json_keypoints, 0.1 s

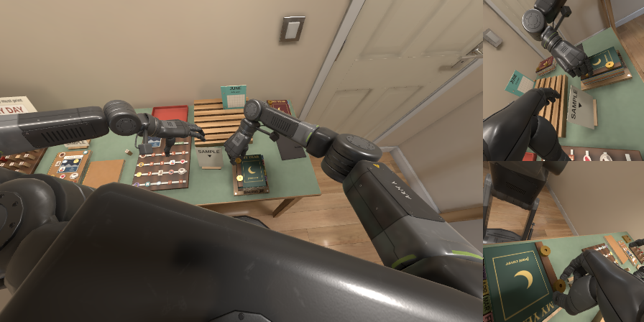R 354 129 78, 0 0 -100, -87 50 0, 11, tips 16 28 124, 15 65 125, 7 44 64, -9 41 57, -22 40 51. L 308 316 162, 0 0 -100, -73 68 0, 96, tips 15 23 117, 21 -117 118, 4 -118 119, -13 -118 115, -28 -115 94. Base. Head 17 62. Camera 53 25 670, 45 13 -88, 29 -96 0
{"right": {"points": [354.3, 129.2, 197.9, 368.0, 121.4, 77.9, 340.9, 137.0, 77.9], "thumb": [15.9, 28.1, 124.2], "index": [15.5, 65.0, 125.2], "middle": [6.6, 43.9, 63.5], "ring": [-9.3, 40.6, 56.5], "little": [-21.9, 40.4, 51.4]}, "left": {"points": [307.7, 316.2, 282.0, 265.1, 355.6, 162.0, 350.0, 276.6, 162.0], "thumb": [15.0, 23.3, 117.1], "index": [21.0, -117.0, 117.7], "middle": [3.9, -117.5, 118.9], "ring": [-12.5, -118.0, 114.9], "little": [-28.3, -114.9, 94.4]}, "base": [0.0, 0.0, 0.000], "head": [0.295, 1.080]}

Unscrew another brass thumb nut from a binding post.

{"right": {"points": [354.2, 127.0, 198.6, 363.8, 112.6, 78.7, 344.9, 141.0, 78.6], "thumb": [15.9, 25.7, 124.2], "index": [15.5, 67.6, 125.2], "middle": [6.6, 43.8, 63.7], "little": [-20.9, 40.4, 51.8]}, "left": {"points": [307.7, 314.2, 282.6, 265.3, 353.8, 162.6, 350.1, 274.6, 162.6], "thumb": [15.1, 23.0, 117.2], "index": [21.1, -116.9, 117.1], "middle": [3.9, -118.3, 118.5], "ring": [-12.6, -117.9, 114.6], "little": [-28.1, -115.2, 94.1]}, "base": [-0.1, 0.0, 0.000]}
